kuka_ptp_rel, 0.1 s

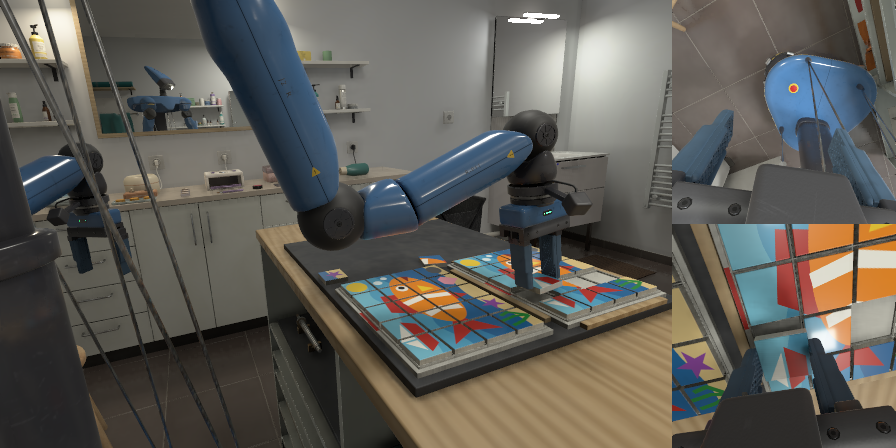R joints 64 13 101 -3 -107 -101, 266 -621 921, 0 -12 -99, 58 -81 10, 47. L joints 1 -32 140 0 -109 -1, 235 217 911, 0 0 -100, 0 -100 0, 94. Torso joints 733. Base. Camera -368 -460 1172, 93 25 -25, 25 -97 -6

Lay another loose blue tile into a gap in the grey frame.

R: PTP_REL {A1 -0.16, A2 -0.01, A3 -0.38, A4 -0.19, A5 0.19, A6 0.07}
R: GRIP(35.9)
